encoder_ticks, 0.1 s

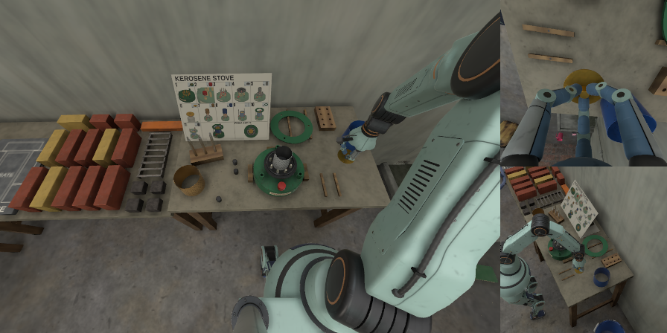R joints 24 31 110 5 33 -6, 420 -191 122, 1 -1 -100, 93 -36 1, 10, tips 0 -11 146, 11 7 146, -12 8 146. Torso joints 294. Base. Head 0 62. Camera 35 210 747, 46 0 -89, 0 -100 0
2317,2396,3296,2100,2426,1978,10,0,-11,146,11,7,146,-12,8,146,294,0,0,2048,2049,2757

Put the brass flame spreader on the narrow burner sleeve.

2260,2332,3343,2091,2446,2043,0,0,-1,141,-1,0,139,2,-1,138,294,0,0,2048,2047,2755
